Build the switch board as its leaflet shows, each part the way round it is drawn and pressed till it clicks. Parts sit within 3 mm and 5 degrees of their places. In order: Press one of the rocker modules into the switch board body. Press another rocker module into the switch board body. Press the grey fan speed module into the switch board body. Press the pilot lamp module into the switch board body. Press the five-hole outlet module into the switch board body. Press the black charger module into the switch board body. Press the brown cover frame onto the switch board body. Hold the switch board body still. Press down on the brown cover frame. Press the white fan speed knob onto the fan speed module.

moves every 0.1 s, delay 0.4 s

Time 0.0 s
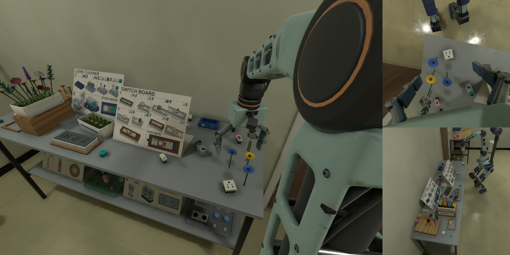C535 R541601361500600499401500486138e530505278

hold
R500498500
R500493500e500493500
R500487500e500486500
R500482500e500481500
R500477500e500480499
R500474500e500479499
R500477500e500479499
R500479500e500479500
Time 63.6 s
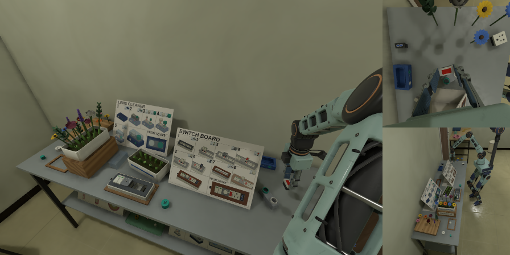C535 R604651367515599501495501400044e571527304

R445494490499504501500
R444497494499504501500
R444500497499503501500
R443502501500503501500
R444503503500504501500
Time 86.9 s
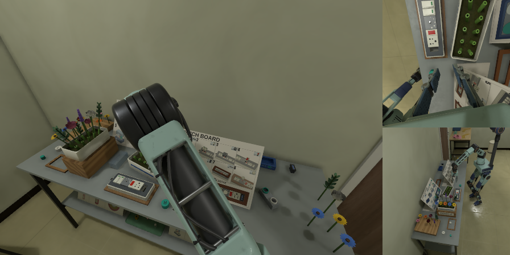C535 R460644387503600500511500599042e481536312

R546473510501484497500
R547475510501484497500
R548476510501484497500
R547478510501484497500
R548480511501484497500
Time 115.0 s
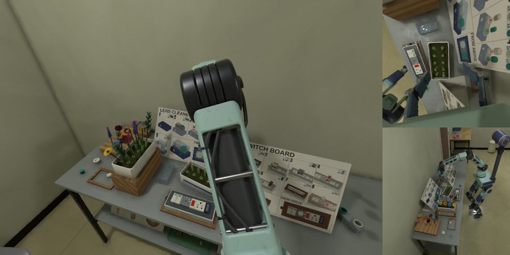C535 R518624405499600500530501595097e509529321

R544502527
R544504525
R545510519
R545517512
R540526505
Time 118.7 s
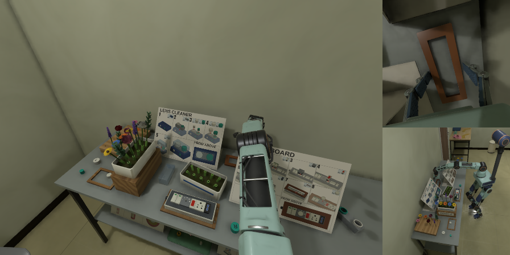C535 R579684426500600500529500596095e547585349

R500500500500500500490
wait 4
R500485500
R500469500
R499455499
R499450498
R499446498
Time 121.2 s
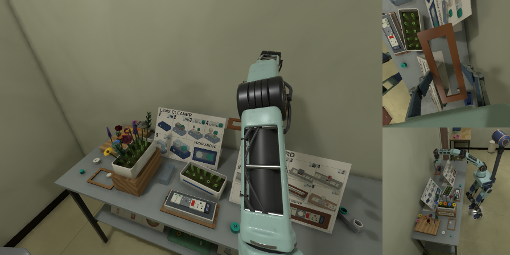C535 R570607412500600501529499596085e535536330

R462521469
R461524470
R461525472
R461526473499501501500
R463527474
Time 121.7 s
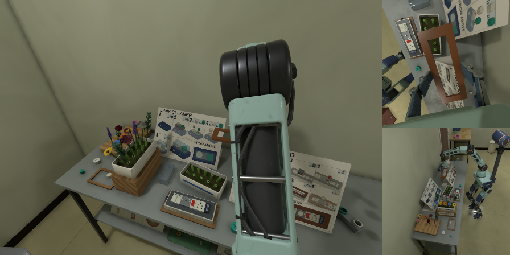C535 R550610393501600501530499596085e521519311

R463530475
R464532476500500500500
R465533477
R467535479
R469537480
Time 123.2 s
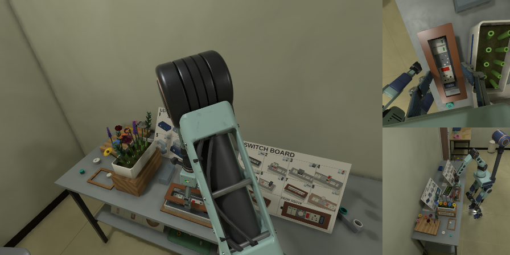C535 R500666359501600500530500595085e499523310

hold
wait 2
R500503498502501500500
R500506496504501500500
R500506495505501500500
R500504497504501500500
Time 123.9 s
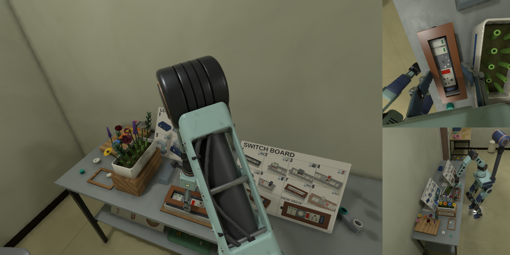C535 R500670359500600500530500595085e499525312

R500504498
R500504499
R498502501
R497501501
R498501501
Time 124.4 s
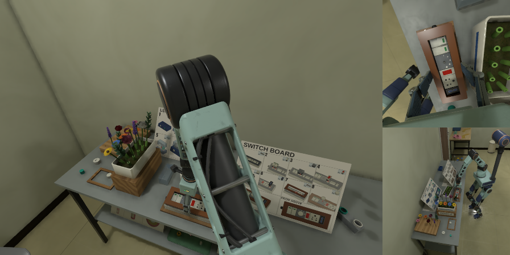C535 R500672358500600507532494595085e499524311

R499501500500500499500
R501501501
R502501502
R502502502499500500500
R501503501
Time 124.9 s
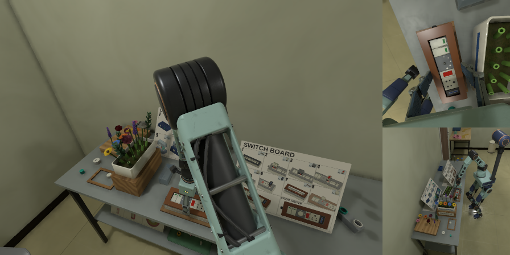C535 R499673358501600507532493595085e498525312

R500502501498500501500
R500502501497500502500
R500503500497500502500
R500503500497500501500
hold
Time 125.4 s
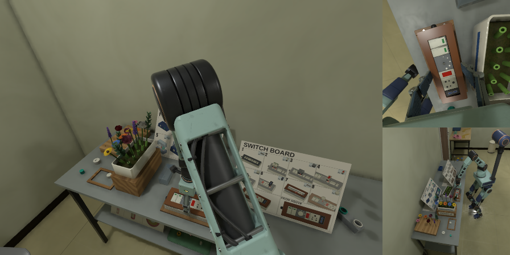C535 R500674358502600505532495595085e497526313

hold
hold
hold
R500504500
R500509500
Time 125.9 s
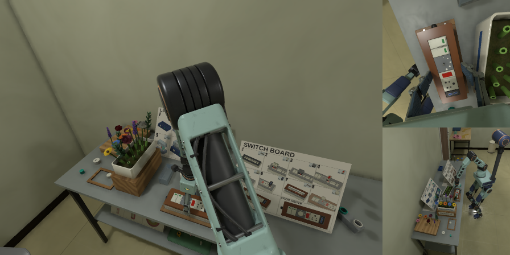C535 R500675358500600500532500595085e498528315

R500512500
R500515500
hold
hold
R500507500
R500501500
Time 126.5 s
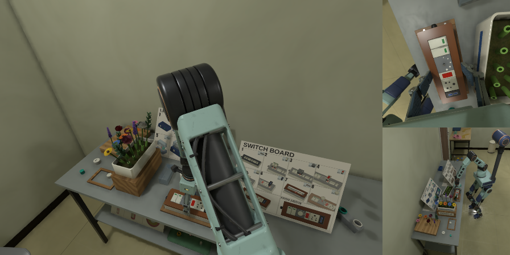C535 R499676359500600500532500595085e498529317

R500496500
R500492500
hold
R500496500
hold
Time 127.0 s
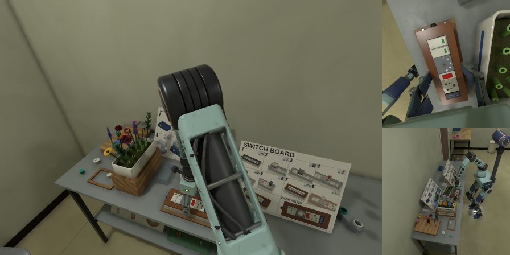C535 R500677358500600500532500595085e498529316

hold
hold
hold
hold
R500502500
R500504500
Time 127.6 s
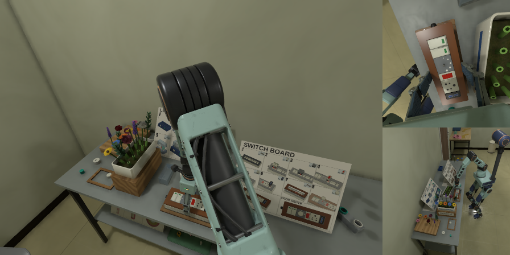C535 R500675358500600499532500595085e498528315

R500505500
R500504500
hold
R500501500500500501510
R500502499500500501509
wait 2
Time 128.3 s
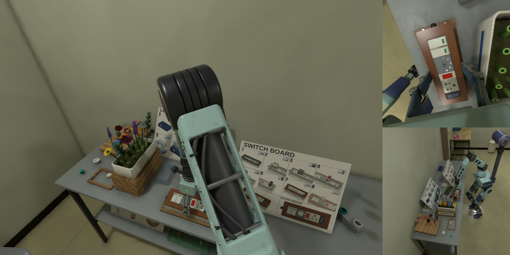C535 R499677358500600500532500595085e498529317

R500499500
R501496500
R500494500
R500496500
hold
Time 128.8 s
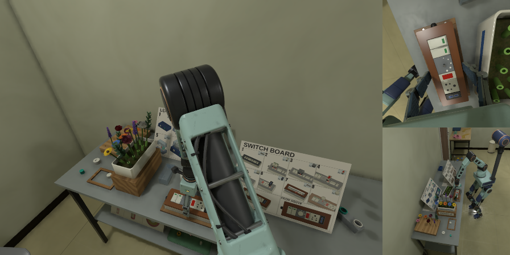C535 R500677358499600500532501595094e499529317

hold
R500500500500500499460
R500500500500500499460
R500500500500500500460
R500500500500500500460
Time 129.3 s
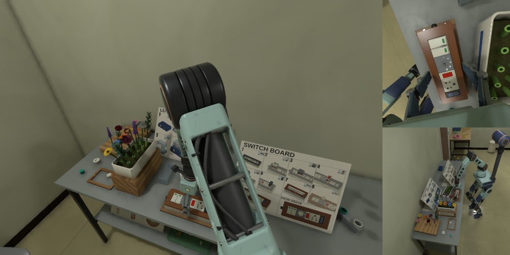C535 R500676358499600500532501595094e499528316

R500500500500500500490
R500500500500500500490
R500500500500500500490
hold
hold
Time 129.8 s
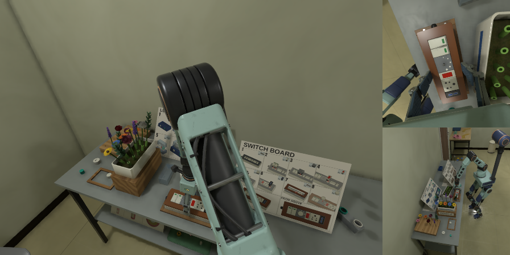C535 R500675358500600500532500595085e498528316

hold
hold
R500498500
R500497500
R500497500
hold
R500498500
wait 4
R500501500
R500503500500500500517
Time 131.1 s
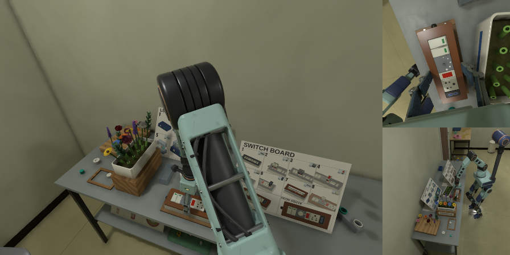C535 R500675358500600500532500595085e499528315

R500502500
R500501500
hold
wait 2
R500489499
R499476500500499500500
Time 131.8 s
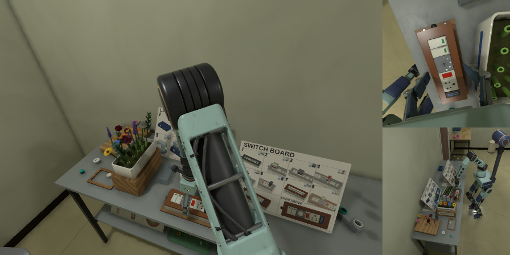C535 R500676358500600500532500595102e498528316

R493465502500496500500
R487460505500493500460
R482457507499492500460
R478456508499491500460
R476456509500490500460
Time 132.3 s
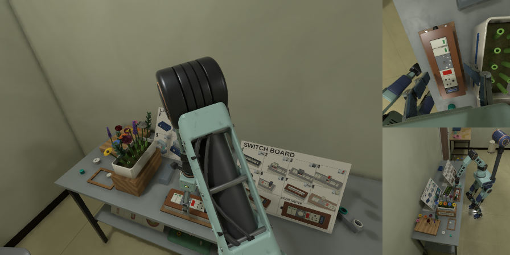C535 R499669359500600500531500595102e499525312

R475457508500489499465
R474457509500489499500
R474458509500490500500
R474458509499490500500
R473457509499489500500
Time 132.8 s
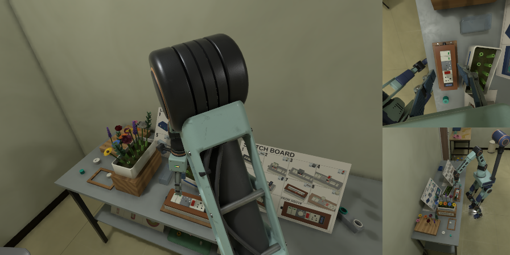C535 R488645363499600500514500599063e500517299

R473458509500489500500
R473457509500490500500
R474458508500490500500
R474459508500490500500
R476462506500490500500
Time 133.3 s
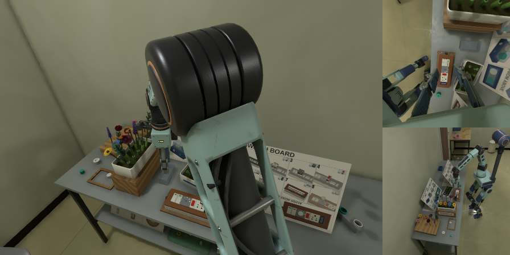C535 R474621368500600499494501600047e501514293

R479466505499491501500
R485474504499494501500
R491483503500496500500
R495492501
hold
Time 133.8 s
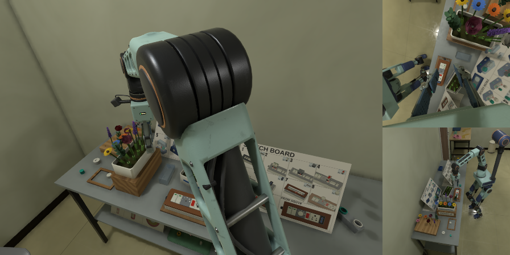C535 R460599372500600500475500597047e499515294

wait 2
B500501500
B501504500
B503509500
B505514500
B506519500
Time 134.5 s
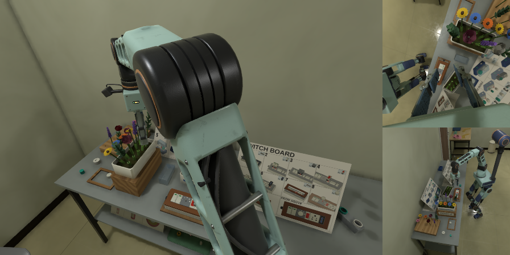C535 R456592373500600499471501596047e498516295

B507523500
B508527500
B510530499
B511533499
B511534500
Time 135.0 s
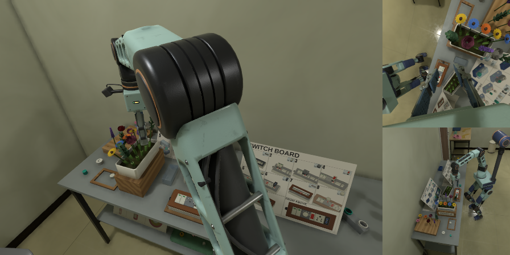C535 R456592373500600499471500596047e497516295

B511536500
B511536500
B512537500
B512536500
B511534499
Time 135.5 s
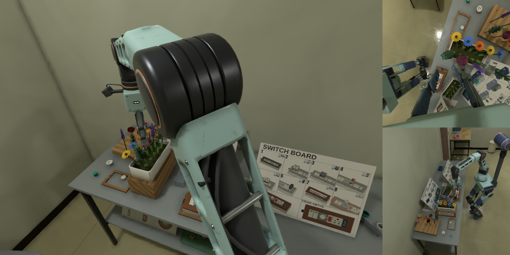C535 R456592373500600499471501596047e497516295

B510533499
B509531500
B509529500
B508525500
R501500500 B507520500
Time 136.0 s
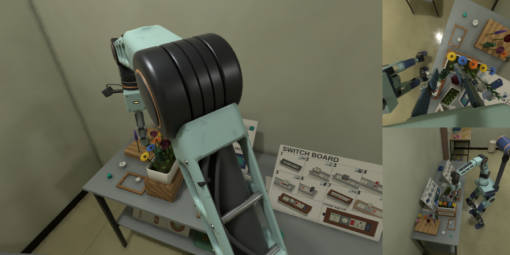C535 R456592373500600499471501596047e498516295

B505516500
B504511500
B502507500
hold
hold
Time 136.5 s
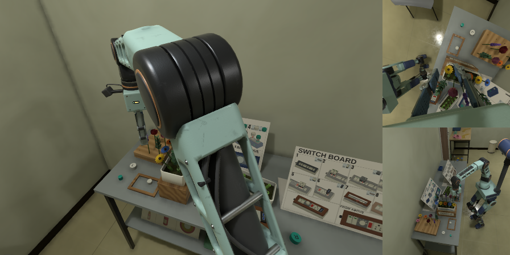C535 R456592373500600499471501596047e498516295

hold
hold
hold
R493508503
R486518506500499500500
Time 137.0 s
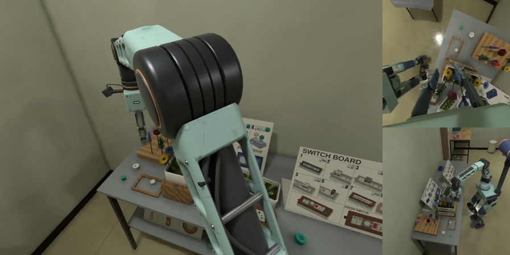C535 R456592373500600499471501596047e498516295

R480531510500496500500
R478539513500492500500
R480544515500487500500
R482545515501484500500
R486546515501483501500
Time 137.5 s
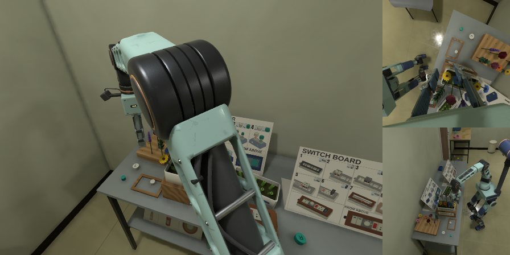C535 R453598375500600499469501595047e495518297

R489547515501482501500
R492549516501482501500
R494549515501482501500
R498548514501482500500
R502549513501482500500
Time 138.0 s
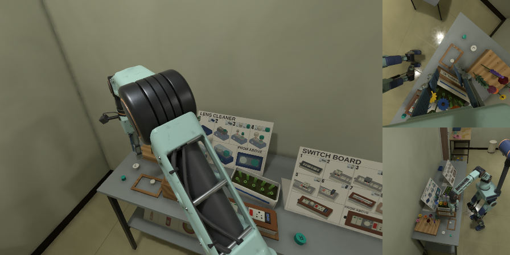C535 R443622383500600499445501584047e487529308

R506548512501482501500
R511548510501483501500
R514544507500484500500
R514538505500486500500
R510528503501490501500
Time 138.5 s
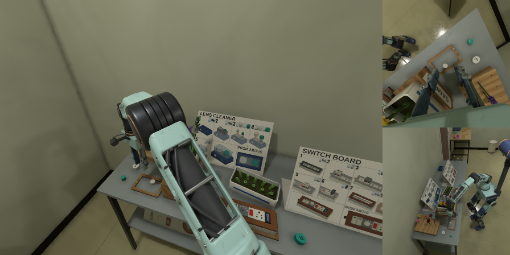C535 R442649390501600499420501560047e483542320

R507519501501494501500
R503509500
hold
hold
hold
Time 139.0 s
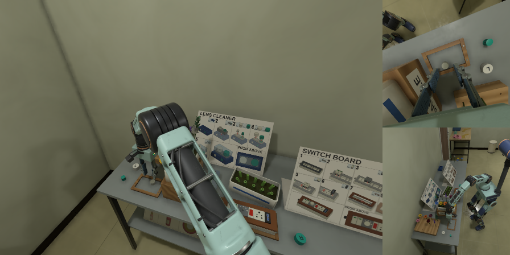C535 R448670393500600500408500538047e484552328

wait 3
R500508500
R501515500
R501519500
R501519500500499499500
R500518500
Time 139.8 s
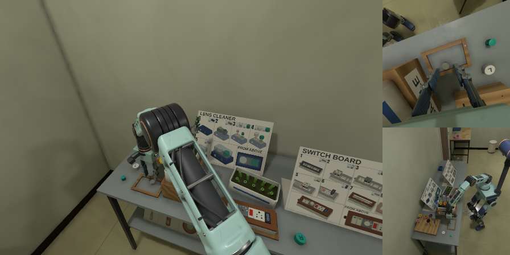C535 R449671393500600500407500537047e484552328

R500514500500500500500
R500508500
hold
hold
R500499500500500500460
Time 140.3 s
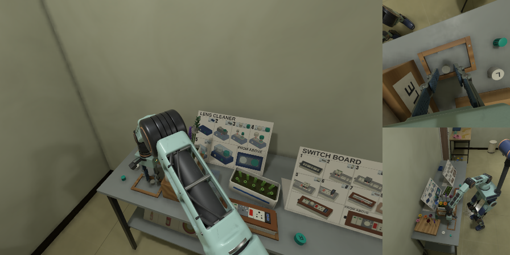C535 R449680393501600499407501536047e483558331

R500500500500500500460
R500500500500500500460
R500500500500500500461
hold
hold
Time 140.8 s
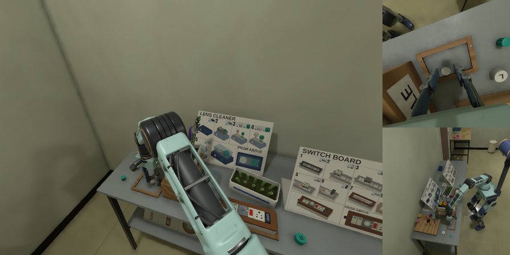C535 R449682393500600500407501537044e483559331

hold
hold
R500486500
R499470500
R498455500
R497450499
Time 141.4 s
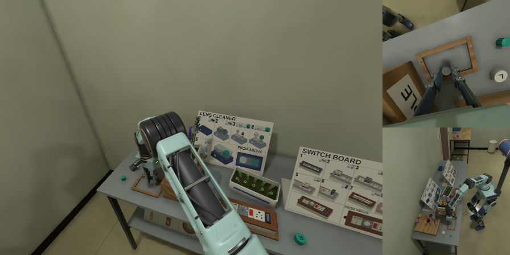C535 R449682393500600500407501537025e483559331

R498446499
R499444500
R501445499
R504446498
R507446497
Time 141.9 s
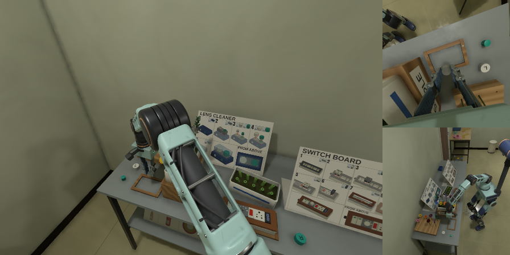C535 R448662393500600500407500537025e485549327

R510447497
R513448497
R517449496
R522451494
R526453493
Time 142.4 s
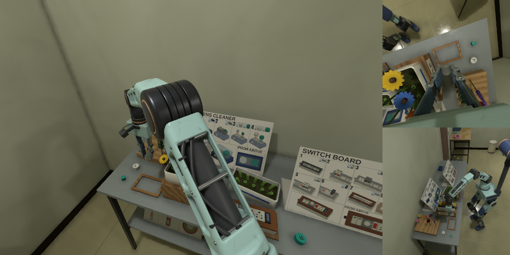C535 R450632392500600500407500537025e490536319

R530457492
R535461490
R542468488
R546475486
R549484486
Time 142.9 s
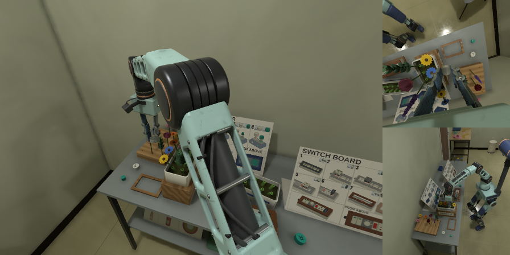C535 R461604389500600500407500537025e499525311

R551492485500499499500
R551502484
R551509483499499499500
R549515484499499499500
R548520484
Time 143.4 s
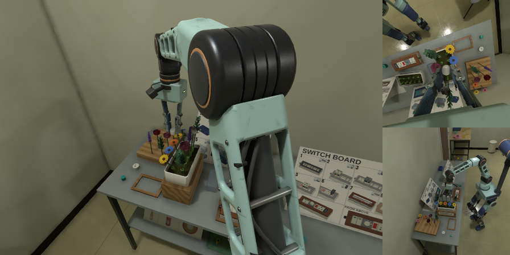C535 R485591382500600500407500537025e511514299

R545525483500499500500
R543529484
R541532484500499499500
R539535484
R536537485500499499500
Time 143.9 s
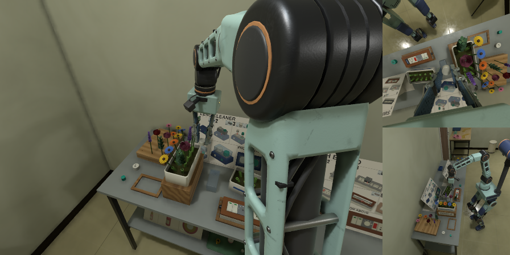C535 R513598372500600500406500535025e521508288

R534539485
R532541485
R530542486500499500500
R528545486
R526546486
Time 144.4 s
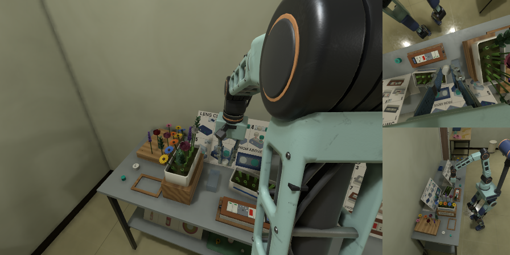C535 R534617363500600500406500533025e526507285

R523547486501499499500
R521548486
R517546488
R513543490500500500500
R508533493
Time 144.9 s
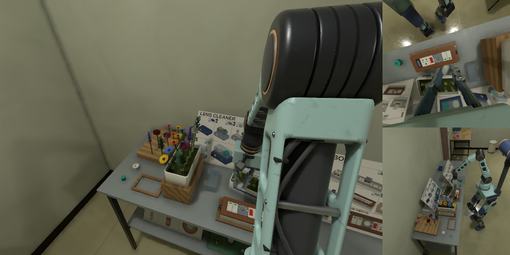C535 R550641355500600499405500532025e529510294

R504522496
R501511498
hold
R500500499
hold
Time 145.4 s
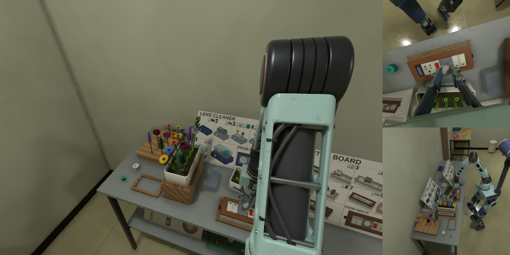C535 R557664349500600499405500531025e535517309

hold
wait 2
R498502500
R495504499
R496505499
R499505500
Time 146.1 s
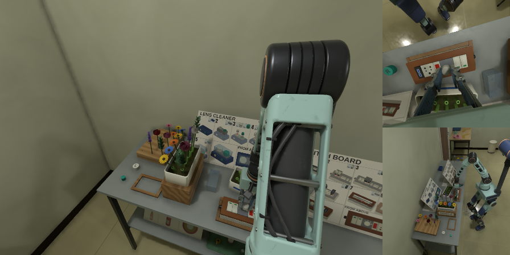C535 R557665349500600500405500531025e536519310

R500506500
R500506500
R500506500
R500505500
R500503500
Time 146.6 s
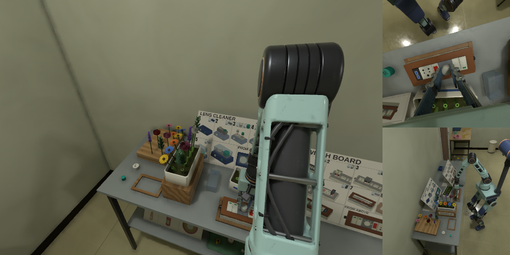C535 R556668349500600500405500531025e536519312

R500501500
hold
hold
R500503500
R500506500
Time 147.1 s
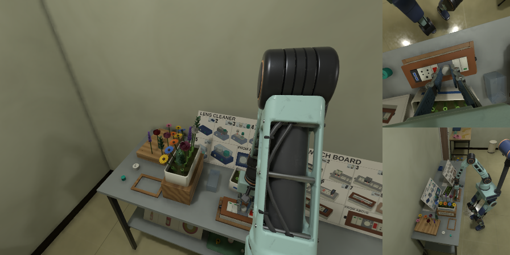C535 R556670349500600500405500531025e537521314

R500508500
R500510500
hold
hold
R500505500
R500501500
